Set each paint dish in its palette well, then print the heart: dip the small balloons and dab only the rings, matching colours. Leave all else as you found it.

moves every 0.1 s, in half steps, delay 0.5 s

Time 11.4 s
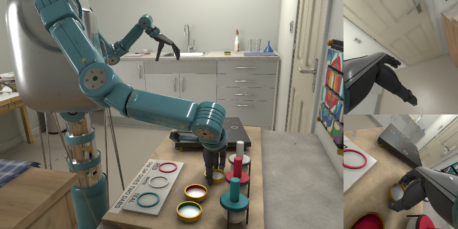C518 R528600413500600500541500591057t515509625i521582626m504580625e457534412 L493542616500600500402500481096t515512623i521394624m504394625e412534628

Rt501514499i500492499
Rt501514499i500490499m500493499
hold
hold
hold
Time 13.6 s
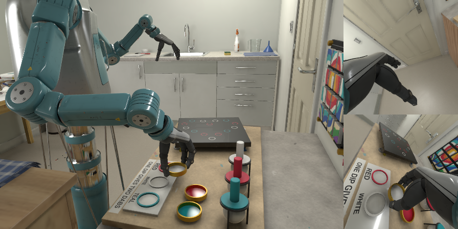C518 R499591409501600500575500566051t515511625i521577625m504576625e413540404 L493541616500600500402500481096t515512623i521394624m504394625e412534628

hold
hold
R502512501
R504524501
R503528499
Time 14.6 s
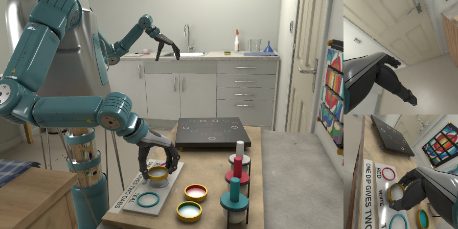C518 R489594407500600500586500551051t515511625i521577625m504576625e401541408 L493541616500600500402500481096t515512623i521394624m504394625e412534628

hold
Rt500507499i499496499m500497499
R500498500t500499500i500499500m500499500
Ri500501500m500501500
R500498500t500499500i500502500m500502500
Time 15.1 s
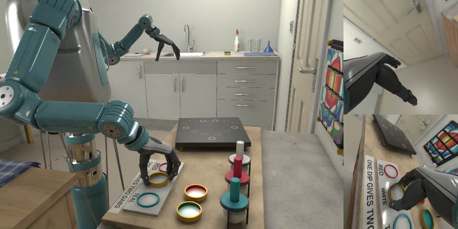C518 R489598407500600500586500551051t515510625i521577625m504576625e401542409 L493541616500600500402500481096t515512623i521394624m504394625e412534628

Rt500499500i500503500m500503500
R500498500t500498500i500503500m500503500
Rt500494500i500509500m500511500
Rt500496500m500509500
Rt500499500
hold
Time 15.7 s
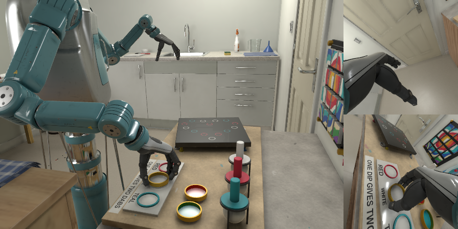C518 R489598407500600500586500551055t515508624i521579625m504578626e401542409 L493542616500600500402500481096t515512623i521394624m504394625e412534628

R500492500
R500480500
R504474493500502500500t500499500i500501500m500502500
R512478479500504500500
R524486461500508500500i500501500m500501500
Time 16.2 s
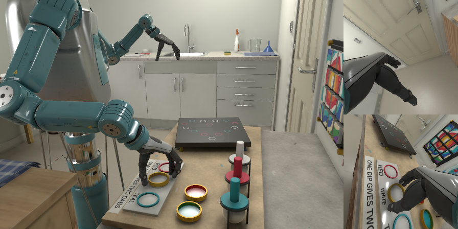C518 R489597407500600500586500551069t515504624i521588625m504588626e401542409 L493542616500600500402500481096t515512623i521394624m504394625e412534628

R538492439500510500500
R548494421500510500500
R551496412500512500500
R550498413500512500500
R546500423498512499500
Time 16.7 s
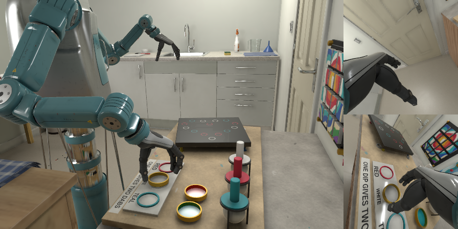C518 R491593404500600500587500549071t515504624i521589625m504590626e402541407 L493542616500600500402500481096t515512623i521394624m504394625e412534628

R538500439497510501500
R526502457497508501500
R514500476498506499500
R505500489
hold
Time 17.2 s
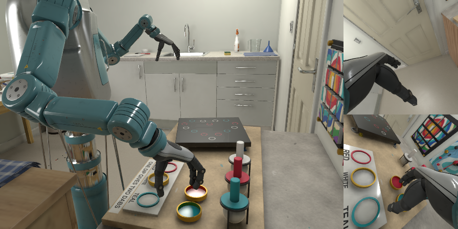C518 R503592384500600501592500540071t515503624i521589625m504590626e416538401 L493541616500600500402500481096t515512623i521394624m504394625e412534628

hold
hold
R501514503
R501526503
R502532501
